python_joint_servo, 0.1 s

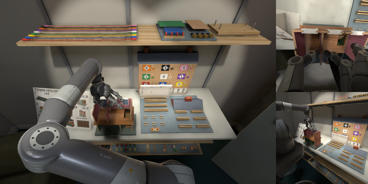R joints -69 68 -86 95 30 102 52, 591 166 253, -3 -10 -99, -29 -95 10, 12, tips 0 -19 175, 30 99 174, 0 16 178, -30 99 175. Torso joints 778. Base. Camera 18 133 890, 68 -21 -70, -30 -96 0
arm.servo_j([-1.200, 1.180, -1.509, 1.652, 0.532, 1.778, 0.903])
arm.gripper.move(0.012)
arm.move_thumb(0.000, -0.019, 0.175)
arm.move_index(0.030, 0.099, 0.174)
arm.move_middle(0.000, 0.016, 0.178)
arm.move_ring(-0.030, 0.099, 0.175)
torso.move(0.778)
base.move(0.000, 0.000, 0.000)

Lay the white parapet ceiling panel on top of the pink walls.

arm.servo_j([-1.200, 1.136, -1.525, 1.625, 0.469, 1.813, 0.905])
arm.gripper.move(0.019)
arm.move_thumb(0.000, -0.022, 0.175)
arm.move_index(0.030, 0.116, 0.164)
arm.move_middle(0.000, 0.020, 0.178)
arm.move_ring(-0.030, 0.120, 0.161)
